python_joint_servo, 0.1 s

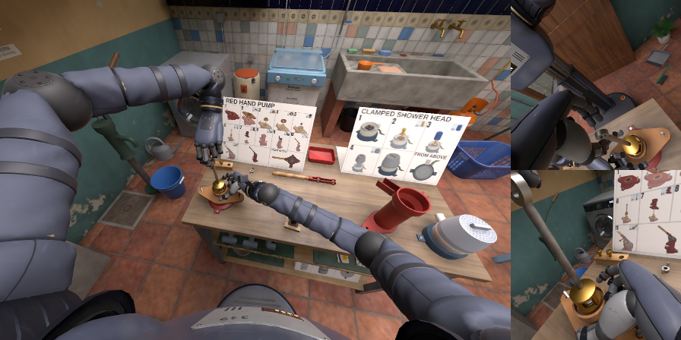R joints 37 14 -68 89 26 -30 83, 499 168 79, -12 81 -58, 99 15 0, 54, tips 15 0 124, 15 94 126, 6 43 74, -10 40 66, -21 39 59. L joints 103 28 -110 75 130 -108 -136, 494 181 260, 0 0 -100, 100 -5 0, 28, tips 15 -25 124, 24 -68 125, 6 -68 125, -10 -40 64, -22 -39 57. Torso joints 790. Base. Head 5 50. Camera 127 7 647, 64 5 -77, 8 -100 0
right.servo_j([0.649, 0.243, -1.192, 1.548, 0.446, -0.521, 1.440])
right.gripper.move(0.054)
right.move_thumb(0.015, 0.000, 0.124)
right.move_index(0.015, 0.094, 0.126)
right.move_middle(0.006, 0.043, 0.074)
right.move_ring(-0.010, 0.040, 0.066)
right.move_little(-0.021, 0.039, 0.059)
left.servo_j([1.801, 0.481, -1.913, 1.313, 2.266, -1.883, -2.380])
left.gripper.move(0.028)
left.move_thumb(0.015, -0.025, 0.124)
left.move_index(0.024, -0.068, 0.125)
left.move_middle(0.006, -0.068, 0.125)
left.move_ring(-0.010, -0.040, 0.064)
left.move_little(-0.022, -0.039, 0.057)
torso.move(0.790)
base.move(0.000, 0.000, 0.000)
head.move(0.080, 0.871)

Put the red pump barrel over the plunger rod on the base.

right.servo_j([0.672, 0.316, -1.186, 1.628, 0.498, -0.544, 1.437])
right.move_thumb(0.015, -0.001, 0.124)
right.move_ring(-0.010, 0.040, 0.065)
left.servo_j([1.835, 0.456, -1.913, 1.271, 2.334, -1.883, -2.303])
left.gripper.move(0.054)
left.move_thumb(0.015, -0.008, 0.124)
left.move_index(0.024, -0.085, 0.125)
left.move_middle(0.006, -0.085, 0.125)
left.move_ring(-0.010, -0.040, 0.065)
left.move_little(-0.022, -0.039, 0.059)
torso.move(0.789)
head.move(0.082, 0.871)
